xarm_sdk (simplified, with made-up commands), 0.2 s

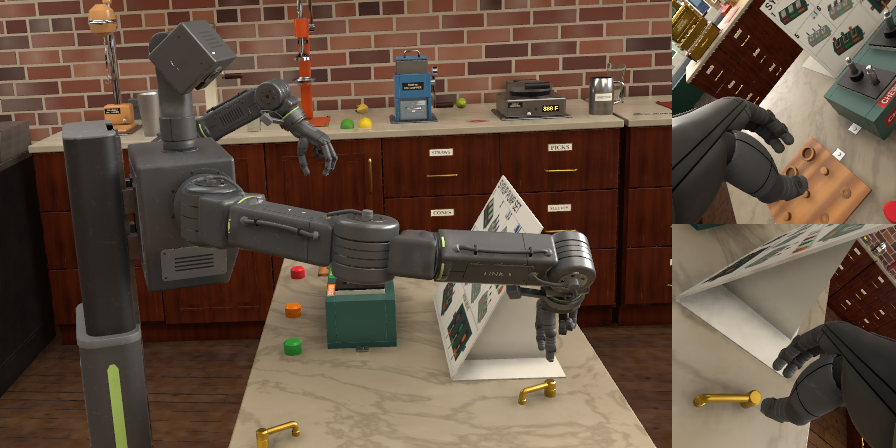R 558 -446 882, -1 1 -100, 37 93 1, 29, tips 12 19 105, 20 60 106, 6 61 105, -8 34 56, -18 33 50. L 392 332 1052, 1 0 -100, -85 52 0, 33, tips 12 -17 105, 20 -62 105, 5 -62 105, -8 -34 55, -18 -33 50. Base. Camera -111 -1643 1448, 26 93 -25, 96 -28 -5
right.set_servo_cartesian([558.2, -446.1, 882.2, 179.6, -0.5, 158.3])
right.set_gripper_position(308)
right.move_thumb(12.2, 18.5, 104.9)
right.move_index(20.3, 60.0, 105.8)
right.move_middle(5.7, 60.6, 105.3)
right.move_ring(-8.0, 34.0, 55.6)
right.move_little(-17.9, 32.7, 50.5)
left.set_servo_cartesian([392.1, 331.7, 1051.5, -179.7, 0.2, -121.6])
left.set_gripper_position(343)
left.move_thumb(12.4, -17.0, 104.6)
left.move_index(19.8, -62.2, 105.0)
left.move_middle(5.4, -62.1, 105.2)
left.move_ring(-8.4, -33.9, 55.5)
left.move_little(-18.0, -33.1, 50.0)
base.move(0.0, 0.0, 0.0)

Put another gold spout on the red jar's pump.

right.set_servo_cartesian([565.8, -447.5, 875.4, 180.1, 0.0, 158.1])
right.set_gripper_position(309)
right.move_thumb(12.3, 18.4, 104.9)
right.move_middle(5.7, 60.7, 105.3)
right.move_little(-17.4, 32.7, 50.3)
left.set_servo_cartesian([391.6, 331.4, 1051.8, -179.7, 0.2, -121.6])
left.set_gripper_position(341)
left.move_thumb(12.5, -16.8, 104.6)
left.move_ring(-8.5, -33.9, 54.8)
left.move_little(-17.4, -33.2, 49.3)
